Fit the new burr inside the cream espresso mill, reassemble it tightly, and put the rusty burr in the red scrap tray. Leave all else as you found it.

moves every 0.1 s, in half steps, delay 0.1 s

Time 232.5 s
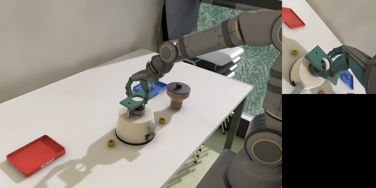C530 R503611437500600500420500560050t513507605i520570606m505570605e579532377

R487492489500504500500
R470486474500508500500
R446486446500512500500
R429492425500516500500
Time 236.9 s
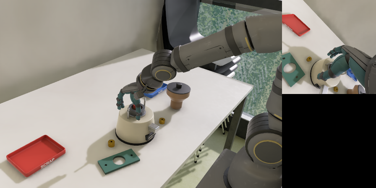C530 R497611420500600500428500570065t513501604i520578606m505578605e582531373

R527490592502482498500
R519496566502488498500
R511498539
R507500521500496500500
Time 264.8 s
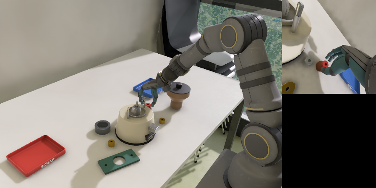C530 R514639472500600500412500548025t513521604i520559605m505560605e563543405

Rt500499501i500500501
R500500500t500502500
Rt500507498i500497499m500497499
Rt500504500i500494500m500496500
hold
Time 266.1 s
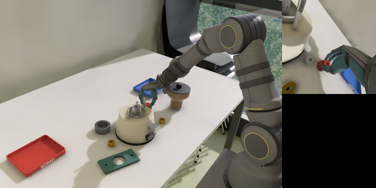C530 R514638472500600500412500548015t513527604i520553605m506556605e563543405

R500478502
R500484502
hold
hold
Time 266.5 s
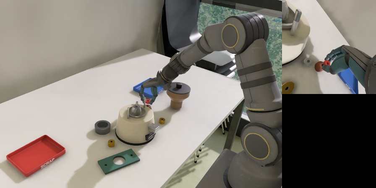C530 R514635472500600500412500548015t513526604i520553605m505556605e563542403

hold
R500480500
R500456498500502500500
R497422490500504500500
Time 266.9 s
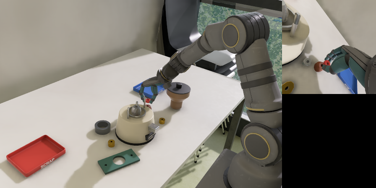C530 R514632471500600500412500548015t513526604i520553605m505556605e564541402

R494400477500506500500
R485394455500508500500
R479404432500510500500
R468432409500510500500
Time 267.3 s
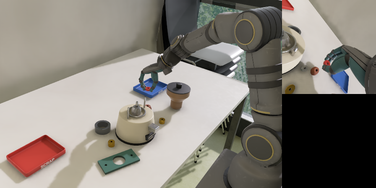C530 R512614464500600500415499552015t513526604i520553605m505556605e569535390

R464460393500510498500
R460484385498510498500
R462496387498508500500
R470506412500506500500t500510497m499493497
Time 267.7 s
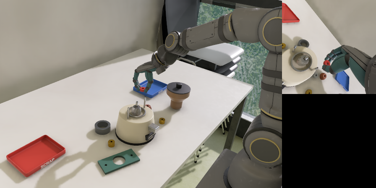C530 R505609445500600500418500557015t513526604i520553605m505556605e577532379

R480510440500504500500
R490508467500504500500
R495506482
R497502492
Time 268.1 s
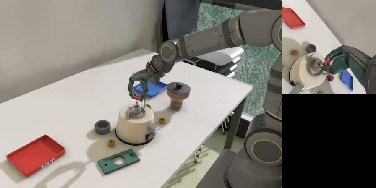C530 R503611437500600501419500559015t513526604i520552605m505555605e579532377

R498502496
hold
hold
hold
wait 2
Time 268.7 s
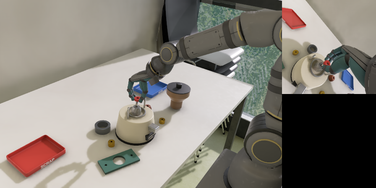C530 R502611436500600501419500559015t513526604i520552605m505555605e580532376

R498506502
R496510502
R498516500t499511497i500495499
R498516500
R500512500502500502500
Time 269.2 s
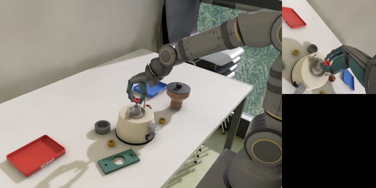C530 R502613436500600501419500559015t513526604i520552605m505555605e579532377

R500506502
hold
hold
hold
R500506502
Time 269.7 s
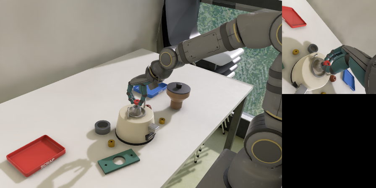C530 R502614436499600502419498559014t512526604i520551605m505555605e578532377

R500512502
R500518500
R500520500t501508498i499497499m500495499
R500514500t500503500i500499500m500498500
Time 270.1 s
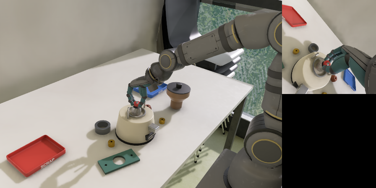C530 R502617436499600502419498559014t512526604i520551605m505555605e577532378

R500508502t500499500i500501500m500501500
Rt500499500i500501500
Rt500498500i500502500m500502500
Rt500498500i500503500m500503500
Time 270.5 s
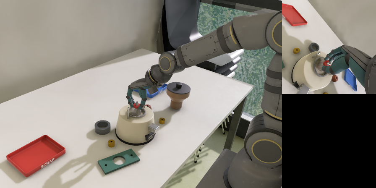C530 R502618436499600502419498559018t512524604i520553605m505557605e577532378

Rt500494500i500508500m500506500
Rt501494500
Ri500506500m501503500
Rm501500500
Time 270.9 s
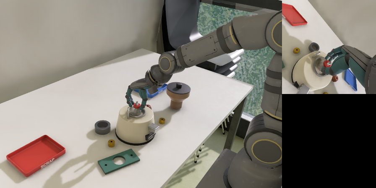C530 R502618436499600502419498559029t512519604i520560605m505562605e577532378

hold
hold
R500482500
R498466502498502500500
R488452501498508500500
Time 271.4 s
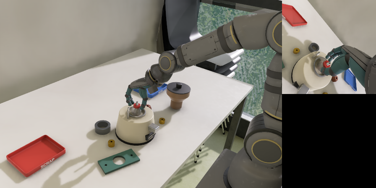C530 R502615436499600501420498559031t512518604i520561605m506561605e578532377

R474454502498516498500
R441464506500534498500
R411482508500550498500t500497500i500503500m500503500
R389502510500562500500t500491500i500508500m500508500
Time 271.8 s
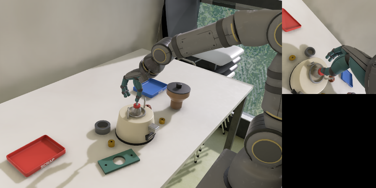C530 R496609436501600501428500569031t512517604i520561605m506561605e577532377

R385522510500566502500t500486500i500514500m500514500
R401552509500558504500t500485500i500515500m500515500
R425582507500546502500
R456606505500530502500m500505500e412548502
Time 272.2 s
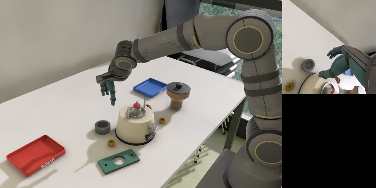C530 R477614437500600500458501591059t512504605i521576605m506576605e558537383

R480612503500518502500
R494592502
R500564500
R502536502
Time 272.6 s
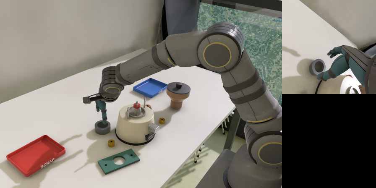C530 R473634438500600499468500595066t512500604i521579605m506578605e543546383

R502520500
R502508502500502500500
hold
R500500502
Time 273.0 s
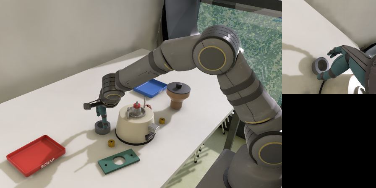C530 R473636438500600500469500595066t512500604i521579605m506578605e542547383

hold
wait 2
R500512500
R500526500502500500500t500503500i499496500m500497500
R500536500t500504500i499498500m500498500
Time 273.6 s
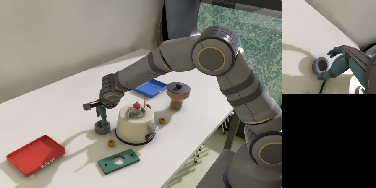C530 R473638438500600500469500595065t512500604i520578605m506578605e541547383

R500534500t501510501i499495501m500495500
R502522500t500502500i500499500m500499500
Rt500508500i500495500m500496500
Rt500498500i501500500m499500500
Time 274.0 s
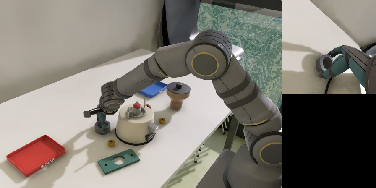C530 R473643437500600500469499595055t513506605i520574605m506575605e539549382

R500500502t500501500i500499500m500497500
Rt500498500m500495500
Rt500498500i500501500
Rt500499500i500501500m500499500
Rt500508500i500497500m500498500
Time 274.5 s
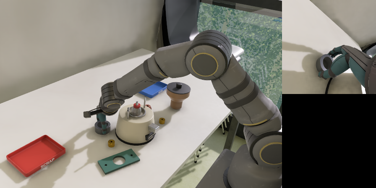C530 R473643438500600501469499595055t513505605i520574606m505571605e539549382

Rt501516499i500492500m500494499
Rt501520498i499490500m500491498
R500492500m500490498
R500484500t501519497i499490499m500488498
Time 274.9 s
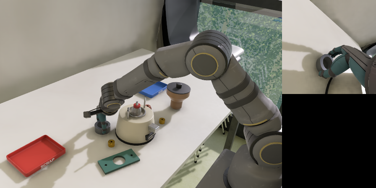C530 R473643437500600500469499595050t513508605i520571606m505571605e539549382

R500476500
R502476502
R502482502
hold
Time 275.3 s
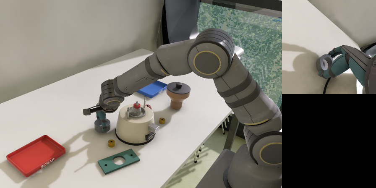C530 R473640437500600500469499595049t513508605i520570605m505570605e540548382

hold
hold
R500478500500496500500
R502456500500490500500
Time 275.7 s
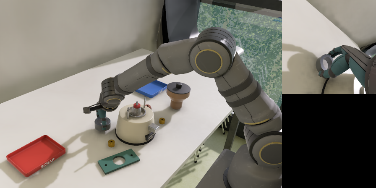C530 R473639437500600500469500595049t513508604i520570605m505570605e540548382

R506424500500482500500
R510400501498476500500
R520384501498470500500
R534382500500466500500
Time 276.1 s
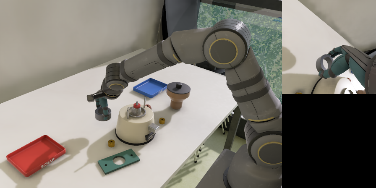C530 R474626437500600500458500591049t513508604i520570605m505570605e547543383

R558396500500460500500
R582416498500454500500
R604450498500454500500
R613480496500456500500
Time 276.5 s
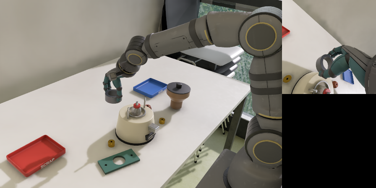C530 R484608437500600500437500578049t513508604i520570605m505570605e564535382

R598508497500462500500
R574524499500472500500
R544532501498482498500t500520498i499492500
R520532501498492498500
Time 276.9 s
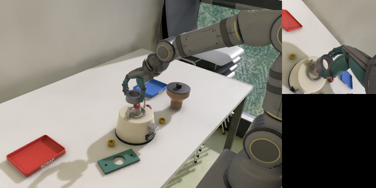C530 R501609436499600501422499562049t513508604i520570605m505570605e578532377

R506526502
R500518502
hold
R500504500
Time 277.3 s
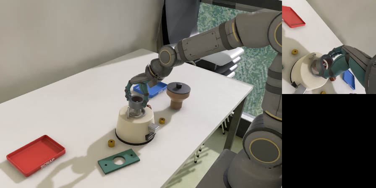C530 R502614437500600500420500561049t512508605i520570606m505570605e578532377

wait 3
R500498502
hold
hold
R502510502
R502522500500500502500
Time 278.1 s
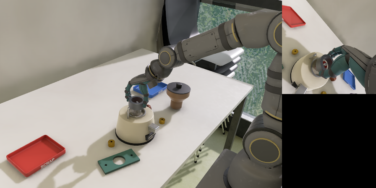C530 R502615437500600500420500561049t512508605i520570606m505570605e577532378

R502530500
R500528502
R500522502
R500516502
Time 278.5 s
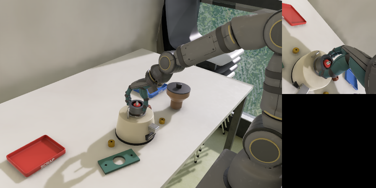C530 R502620437499600500420499561049t512508605i520570606m505570605e575532379

R500510500
hold
R500502500
hold
